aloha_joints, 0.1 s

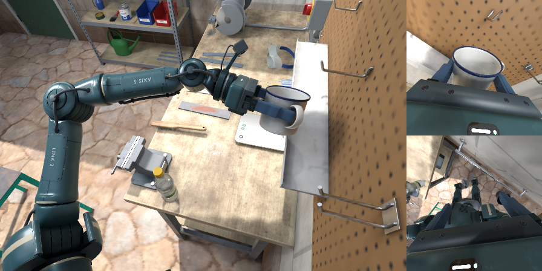R joints 166 33 -114 87 -28 115 -125, 283 -169 535, 0 0 -100, 0 -100 0, 110. L joints 138 49 -126 85 -4 28 -28, 608 176 492, 63 -76 -17, -61 -61 50, 82. Torso joints 463. Camera 326 -38 869, 22 53 -82, 87 -48 -8
[2.401, 0.859, -2.205, 1.476, -0.074, 0.484, -0.482, 0.74, 2.897, 0.568, -1.983, 1.514, -0.497, 2.011, -2.182, 1.00, 0.463]

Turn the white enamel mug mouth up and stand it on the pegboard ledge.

[2.397, 0.843, -2.208, 1.534, -0.155, 0.382, -0.565, 0.65, 2.896, 0.567, -1.983, 1.514, -0.497, 2.011, -2.182, 1.00, 0.463]
